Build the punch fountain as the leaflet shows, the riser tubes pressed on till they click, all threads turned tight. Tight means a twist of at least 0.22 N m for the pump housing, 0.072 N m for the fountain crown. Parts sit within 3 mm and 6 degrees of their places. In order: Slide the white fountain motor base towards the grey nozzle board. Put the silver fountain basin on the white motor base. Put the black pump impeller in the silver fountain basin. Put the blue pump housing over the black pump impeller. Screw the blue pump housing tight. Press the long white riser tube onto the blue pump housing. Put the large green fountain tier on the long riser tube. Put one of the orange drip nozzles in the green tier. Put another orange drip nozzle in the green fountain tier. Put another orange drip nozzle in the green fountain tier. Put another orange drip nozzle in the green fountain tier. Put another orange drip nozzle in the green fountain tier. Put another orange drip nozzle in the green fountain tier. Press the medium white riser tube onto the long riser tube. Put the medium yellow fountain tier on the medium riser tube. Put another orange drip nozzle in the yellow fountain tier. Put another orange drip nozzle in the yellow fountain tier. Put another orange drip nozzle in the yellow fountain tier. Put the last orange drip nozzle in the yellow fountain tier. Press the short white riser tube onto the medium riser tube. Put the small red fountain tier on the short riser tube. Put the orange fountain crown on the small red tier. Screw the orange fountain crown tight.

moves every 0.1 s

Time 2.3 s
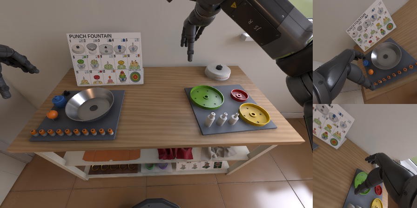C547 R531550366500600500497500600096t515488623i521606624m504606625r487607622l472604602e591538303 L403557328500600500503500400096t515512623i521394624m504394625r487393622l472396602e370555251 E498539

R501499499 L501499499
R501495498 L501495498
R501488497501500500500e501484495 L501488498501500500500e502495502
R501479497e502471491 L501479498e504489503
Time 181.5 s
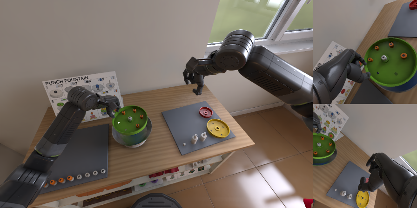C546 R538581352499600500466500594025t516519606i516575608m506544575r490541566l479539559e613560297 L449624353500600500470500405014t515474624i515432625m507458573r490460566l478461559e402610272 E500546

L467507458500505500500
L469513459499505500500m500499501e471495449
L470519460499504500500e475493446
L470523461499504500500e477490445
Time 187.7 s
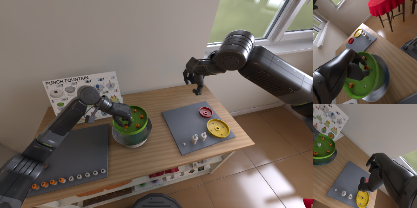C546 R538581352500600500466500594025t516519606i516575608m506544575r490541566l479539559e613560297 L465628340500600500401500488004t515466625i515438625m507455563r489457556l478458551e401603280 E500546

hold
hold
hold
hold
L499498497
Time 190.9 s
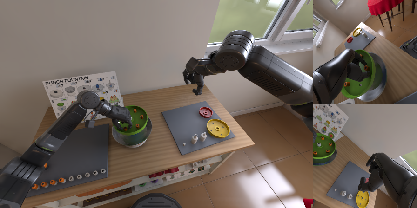C546 R538581352499600500466500594025t516519606i516575608m506544575r490541566l479539559e613560297 L464632339500600500401500488011t515470625i515434626m507455564r490457556l478458551e400605277 E500546

Lm499501504r500502504l500502504
L500495499m500503505r500502506l501501506
L498485498500499500500m500501505r500501505
L491479493500496501500t500502500i500498500m500500505r500501505l501500504
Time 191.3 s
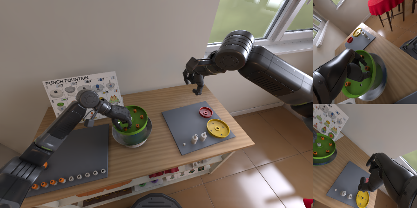C546 R538581352499600500466500594025t516519606i516575608m506544575r490541566l479539559e613560297 L464630339500600500401500487010t515471625i515435626m507458570r490460563l478461557e399604278 E500546

L479482485500491501500r500500502
L468491477500485500500m500500502r500500501
L461500472500482500500m500500501
L458508470500480500500
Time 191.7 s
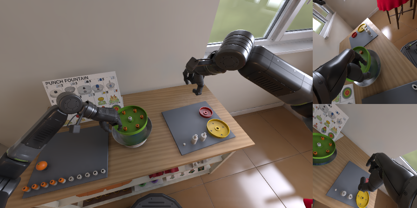C546 R538581352499600500466500594025t516519606i516575608m506544575r490541566l479539559e613560297 L452626331500600500405500468013t515473625i515433626m506457574r490460566l479461559e388600265 E500546

L457516470500480500500e469485440
L458520471500481500500
L461521473500482500500e475471445
L463521474500482500500e479465451
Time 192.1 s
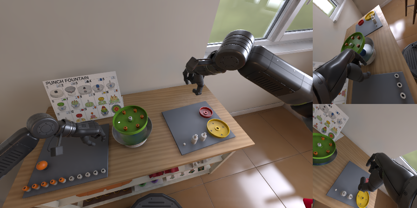C546 R538581352499600500466500594025t516519606i516575608m506544575r490541566l479539559e614560297 L434633319500600500418500443014t515473625i515433626m506457574r490460566l479461559e376591241 E500546

L466520475500483500500e490477454
L467520476499484501500e501494454
L465522474499484501500e510504452
L461523472499482501500
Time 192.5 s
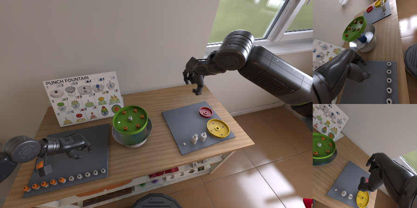C546 R538581352499600500466500594025t516519606i516575608m506544575r490541566l479539559e614560297 L420642309500600500434500425014t515473625i515433626m506457574r490460566l479461559e375586221 E500546

L458524470500480501500
L457525469500480501500
L459525471499481501500
L462523473499482500500
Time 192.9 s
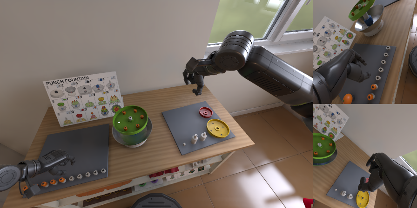C545 R538581352499600500466500594025t516519606i516575608m506544575r490541566l479539559e614560298 L402652298500600500458500409014t515473625i515433626m506457574r490460566l479461559e384589201 E500546

L470519479499485500500
L480513486499490501500
L489507493500495501500
L496503496
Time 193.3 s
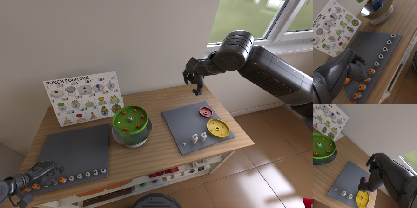C545 R538581352500600500466500594025t516519606i516575608m506544575r490541566l479539559e614560298 L392658291500600500472500404014t515473625i515433626m506457574r490460566l479461559e389591194 E500546

L500500499500499500500
hold
hold
hold
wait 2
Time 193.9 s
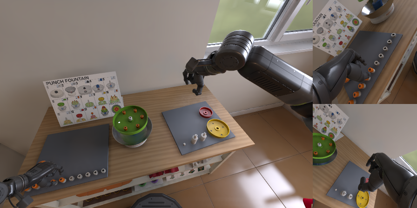C545 R538581352500600500466500594025t516519606i516575608m506544575r490541566l479539559e614560298 L392658290500600500473500404014t515473625i515433626m506457574r490460566l479461559e390591193 E500546

L501500502
hold
L501499501
hold
hold
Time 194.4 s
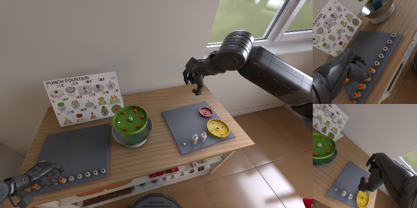C545 R538581352500600500466500594025t516519606i516575608m506544575r490541566l479539559e614560298 L392658291500600500473500404014t515473625i515433626m506457574r490460566l479461559e390591194 E500546

L501506500
L501513500
L500515500
L500512500
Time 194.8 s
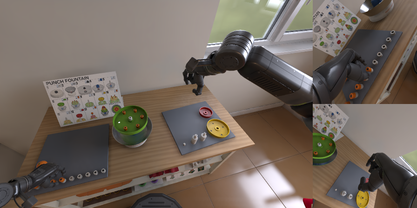C545 R538581352500600500466500594025t516519606i516575608m506544575r490541566l479539559e614560298 L392664291500600500473500404014t515473625i515433626m506457574r490460566l479461559e390592194 E500546

L500509500
L501507500t500495500i500504500
L501504500t500493500i500506500
Lt500493500i500506500
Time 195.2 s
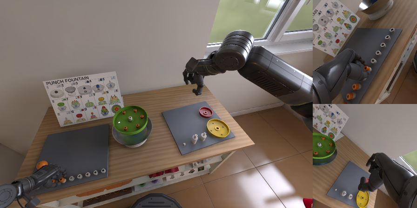C545 R538581352500600500466500594025t516519606i516575608m506544575r490541566l479539559e614560298 L392666290500600500473500404007t515468625i516437626m506457574r490460566l479461559e391594195 E500546

L501500501t499493500i500506500
Lt500498499i500503499
L500500500499500500500t500494498i501506498
Lt501489496i502509497m500500497r500500497l500500497
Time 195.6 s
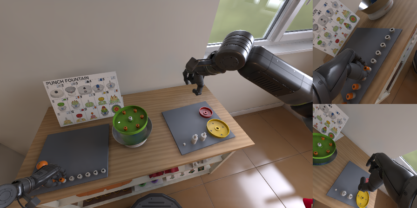C545 R538581352500600500466500594025t516519606i516575608m506544575r490541566l479539559e613560298 L392667290500600500473500404004t515467625i516439626m506457574r490460566l479461559e391594195 E500546

L501499501l501500497
L501499501i501509497m500500497r500500497
L501497501m500500497r500500497l501499498
L501488501m500500497l500500498
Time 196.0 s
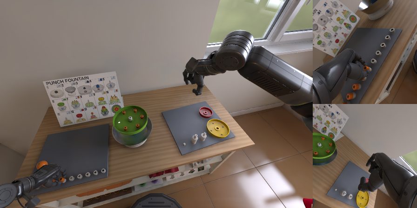C545 R538581352500600500466500594025t516519606i516575608m506544575r490541566l479539559e614560298 L392666291500600499473499404003t515466624i516439625m507456570r490460562l479460556e391594195 E500546

L504478504500499500500
L514472514500497500500m500500497r500499497l500500498
L526471525500495500500
L533471533500494500500
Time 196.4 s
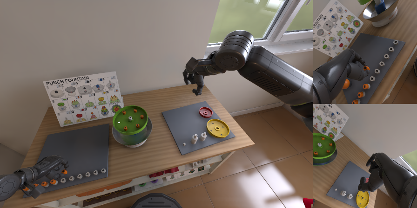C545 R538581352500600500466500594025t516519606i516575608m506544575r490541566l479539559e614560298 L399655298500600500478500402003t515466624i515439625m507456567r490459559l478460553e390594197 E500546

L536472536500494500500m500500497r500499498l500499498
L537472537500494500500
L537472537500493500500e501526544
L538472537500493500500m500499498r500499498l500499499e503527551
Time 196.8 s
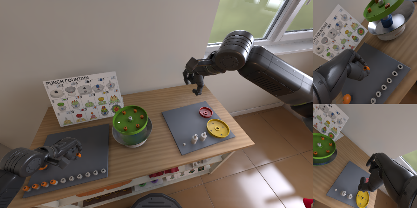C545 R538581352500600500466500594025t516519606i516575608m506544575r490541566l479539559e613560297 L414643313500600499488499401003t515466624i515439625m507456564r490458557l478459552e389604212 E500546

L538472536500493500500e506524556
L537472537501493500500
L537471537501493500500
L538472537500493500500
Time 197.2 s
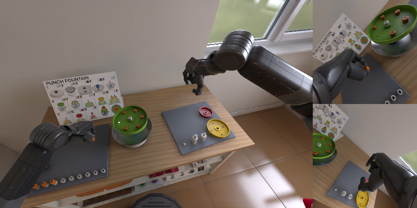C546 R538581352500600500466500594025t516519606i516575608m506544575r490541566l479539559e613560297 L429632328500600500498500400004t515466624i515439625m507455563r490458556l478458551e393613237 E500546

L538472537500493500500
L538473537501494499500
L537476537501494499500
L536489535501494500500
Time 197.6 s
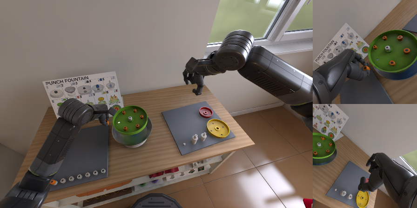C546 R538581352500600500466500594025t516519606i516575608m506544575r490541566l479539559e613560297 L445622344500600500507500400004t515466624i515439625m507455563r490458556l478458551e405617264 E500546

L532503530500494500500
L521512519500496500500
L510514509
L502510501
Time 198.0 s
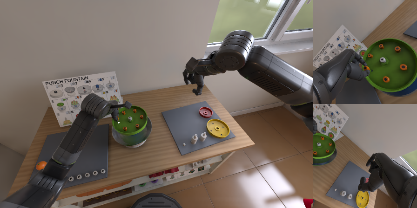C546 R538581352499600500466500594025t516519606i516575608m506544575r490541566l479539559e613560297 L453627351500600500512500401004t515466624i515439625m507455563r490458556l478458551e414618272 E500546

L499505499
hold
hold
L500499499
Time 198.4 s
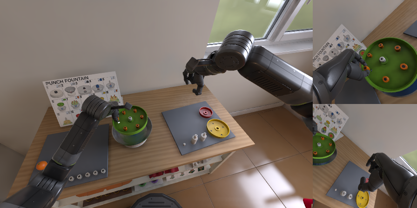C546 R538581352499600500466500594025t516519606i516575608m506544575r490541566l479539559e613560297 L453628351500600500512500401004t515466624i515439625m507455563r490458556l478458551e415618272 E500546

Lt502491497r500499500
hold
hold
L499498498
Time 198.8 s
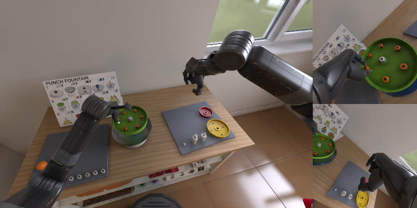C546 R538581352499600500466500594025t516519606i516575608m506544575r490541566l479539559e613560297 L453628351500600500512500401004t516466624i515439625m507455563r490457556l478458551e415618271 E500546

L499498497
hold
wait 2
L500500499
L501501499
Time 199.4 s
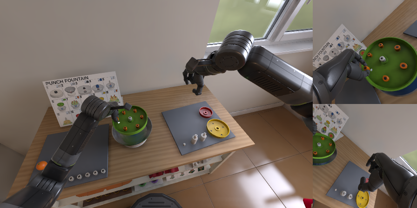C546 R538581352499600500466500594025t516519606i516575608m506544575r490541566l479539559e613560297 L452628351500600500512500401004t516466624i515439625m507455563r490457556l478458551e414618271 E500546

L502502498
L503502498
L502502498
L501504498
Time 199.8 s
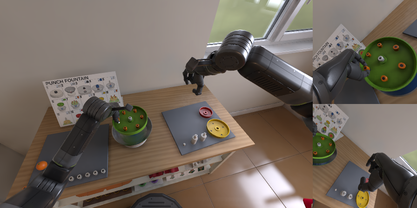C546 R538581352499600500466500594025t516519606i516575608m506544575r490541566l479539559e613560297 L453629350500600500512500401004t516466624i515439625m507455563r490457556l478458551e415619271 E500546

L500505499
L500505499
L500504499
L500504499
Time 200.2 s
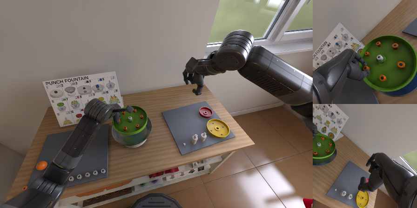C546 R538581352499600500466500594025t516519606i516575608m506544575r490541566l479539559e613560297 L454631350500600500512500401004t516466624i515439625m507455563r490457556l478458551e415620269 E500546

L499503499
hold
L499500499
hold
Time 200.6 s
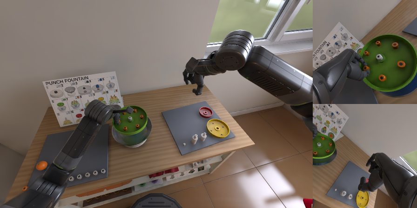C546 R538581352499600500466500594025t516519606i516575608m506544575r490541566l479539559e613560297 L453633350500600500512500401004t516466624i515439625m507455563r490457556l478458551e415620269 E500546

hold
L500499499500499500500
L500499498500498500500
L500499498500497500500
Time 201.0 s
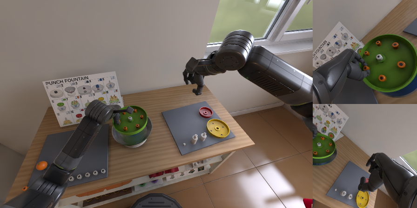C546 R538581352499600500466500594025t516519606i516575608m506544575r490541566l479539559e613560297 L453633350500600500513500401004t516466624i515439625m507455563r490457556l478458551e415620269 E500546

L500499498
hold
hold
Lt500492498i501508498
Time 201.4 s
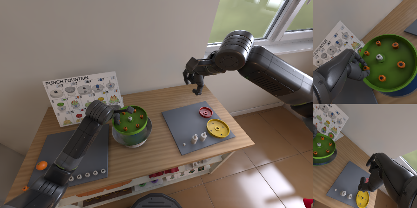C546 R538581352499600500466500594025t516519606i516575608m506544575r490541566l479539559e613560297 L453633350500600500515500401004t516466624i515439625m507455563r490457556l478458551e415620269 E500546

Lt500497499i500503499
Lt500501500i500499500
Li500499500
Lt500502500i500498500
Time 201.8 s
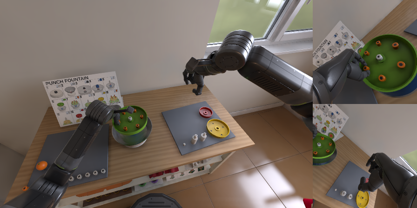C546 R538581352499600500466500594025t516519606i516575608m506544575r490541566l479539559e613560297 L453633350500600500515500401006t515468624i515437626m507455563r490457556l478458551e415620269 E500546

Lt500502500i500498500
Li500498500
Lt500502500m500500502r500501502l500501501
Lt500502500m500503504r500503503l501503503
L500493499m500501507r500502506l501502505
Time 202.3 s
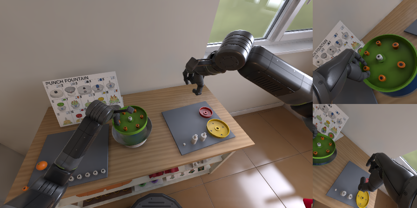C546 R538581352499600500466500594025t516519606i516575608m506544575r490541566l479539559e613560297 L453632350500600500515500401009t515470624i515435626m507457565r490459558l478460553e415620269 E500546

L500485499
L500481499m500500504r500500504l500500503
L500483499m500500502r500500504
L500489498m499500502r500501503l500500502
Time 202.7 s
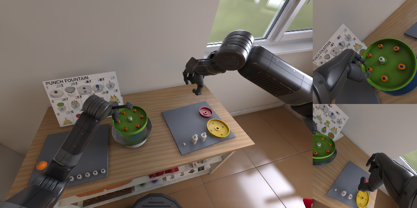C546 R538581352499600500466500594025t516519606i516575608m506544575r490541566l479539559e613560297 L453626350500600500515500401010t515471624i515435626m507457571r490459564l478461557e416619272 E500546

Lm499500502r500500502
L500498499m500500502r500500501l501500502
Lm500500502
hold
Lm500499502l500500501
Lt500501500i500499500
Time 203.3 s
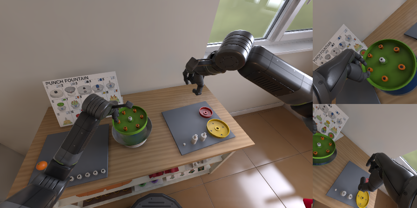C546 R538581352499600500466500594025t516519606i516575608m506544575r490541566l479539559e613560297 L453625350500600500515500401010t515471624i515435626m506457574r490460566l479461559e416618273 E500546

Lt500508502i500491502m500500509
Lt500521502i501477502m499493527
Lt500532500i504469500m498467545
Lt500533497i504473497m499447540
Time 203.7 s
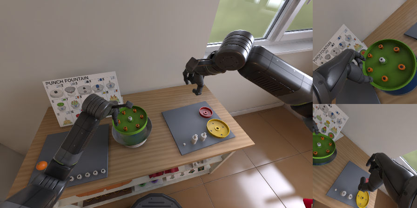C546 R538581352499600500466500594025t516519606i516575608m506544575r490541566l479539559e613560297 L453625350500600500515500401057t515496626i518408627m506440613r490460566l479461560e416618273 E500546

Li506481496m502451522
Lm501473506
Lm501484500
hold
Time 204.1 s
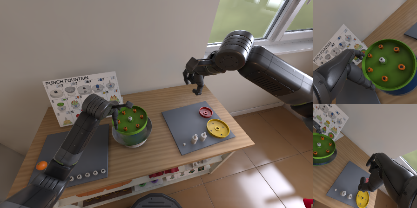C546 R538581352499600500466500594025t516519606i516575608m506544575r490541566l479539559e613560297 L453625350500600500515500401096t515512623i523394624m506397626r490460566l479461560e416618273 E500546

hold
L512496498500503500500t500496501i500509501m500506500
L526493497500506500500t500491501i500515501m500512500
L540492496500509500500t500486501i500515501m500512500
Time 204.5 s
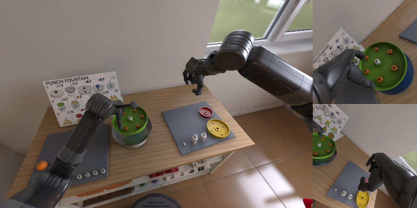C546 R538581352500600500466500594025t516519606i516575608m506544575r490541566l479539559e613560297 L461624349500600500509500400086t515505624i523406625m506403625r490460566l479461560e419619274 E500546

L548494495500511500500t500487500i501513500m500512500
L552497494500512500500t500488500i500513500m500512500
L553500494501512500500t500488500i500512500m500512500
L553503494501512500500t500487500i500510500m500512500e525499512
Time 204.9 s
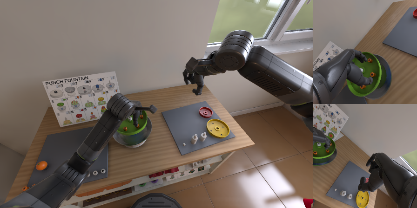C546 R538581352499600500466500594025t516519606i516575608m506544575r490541566l479539559e613560297 L482624347499600500492500400055t515490624i523421625m506418625r490460566l479461560e429619280 E500546

L553505495500512500500t500489500i500505500m500510500e515492517
L552508495500512499500t500497500i500503500m500505500e507485523
L550511495500511499500t500498500m500503500e505483523
L549515494500511499500m500501500e514489516
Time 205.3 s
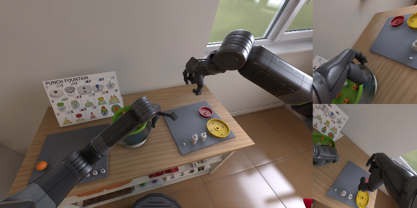C546 R538581352499600500466500594025t516519606i516575608m506544575r490541566l479539559e613560297 L504628346499600500476500403042t515483624i523426625m506425625r490460566l479461560e434614288 E500546

L549516495500511499500t500494499i500503499m500503499r500500499l500500499e523496508
L550517495500511499500t500499500i501500500m500501500r500500501l501500500
L549517495500511499500t500496500i500502500m500502500r500500499l500500499
L549518494500511499500t500501501i500499501m500499501r500500501l500500501
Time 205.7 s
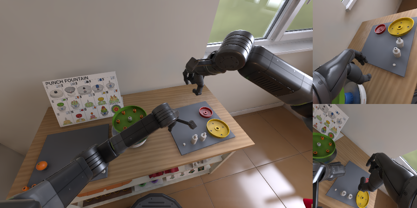C546 R538581352499600500466500594025t516519606i516575608m506544575r490541566l479539559e613560297 L525635344499600500460499408037t515479624i524427625m506427625r490460565l479461559e445613291 E500546

L548518495501511499500e530496503
L549518495501511499500t500501500i500499500m500499500e526487511
L548517495501511499500e523479519
L544516495500510499500e522476519
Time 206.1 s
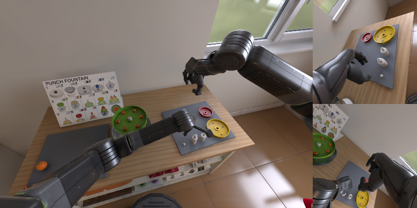C546 R537581352499600500466500594025t516519606i516575608m506544575r490541566l479539559e613560297 L546643342499600501446500416039t515480625i524426625m506426625r490460566l479461560e457608295 E500546

L538514496500509499500e523477515
L528509497500507499500e518480511
L517506498500504499500e512485509
L508502499500502499500e506489507
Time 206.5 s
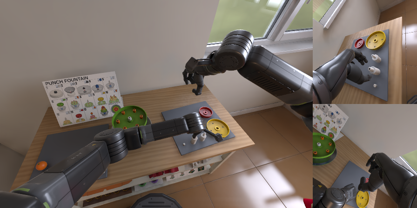C546 R537581352499600500466500594025t516519606i516575608m506544575r490541566l479539559e612560297 L557648341499600500439500421039t515480624i524426625m506426625r490460566l479461560e465599300 E500546

L502500499e502493504
Le501496502
hold
hold
hold
